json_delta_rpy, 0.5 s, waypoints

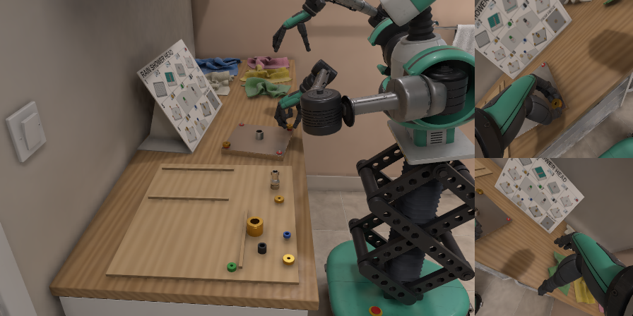R 400 -328 239, 0 0 -100, 100 0 0, 96, tips 15 -12 123, 21 106 124, 4 106 125, -13 107 122, -28 104 102. L 404 -93 41, -1 0 -100, -98 22 1, 17, tips 15 -30 124, 23 -62 125, 6 -62 125, -10 -43 56, -22 -42 51. Base. Camera 447 1185 625, 10 -87 -49, -100 -9 -3

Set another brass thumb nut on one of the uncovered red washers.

{"right": {"position": {"x": 0.1, "y": 0.6, "z": 0.2}, "rotation": {"roll": -0.1, "pitch": 0.0, "yaw": 0.0}}, "left": {"position": {"x": -1.6, "y": 3.0, "z": -0.3}, "rotation": {"roll": -0.3, "pitch": 0.1, "yaw": -58.0}, "grip": 0.02, "thumb": {"thumb_x": 0.5, "thumb_y": -6.9, "thumb_z": -1.2}, "index": {"index_x": 0.0, "index_y": 5.0, "index_z": -1.0}, "middle": {"middle_x": 0.1, "middle_y": 3.2, "middle_z": -1.2}, "ring": {"ring_x": -0.1, "ring_y": -0.3, "ring_z": -0.5}, "little": {"little_x": 0.6, "little_y": 0.7, "little_z": 0.2}}}
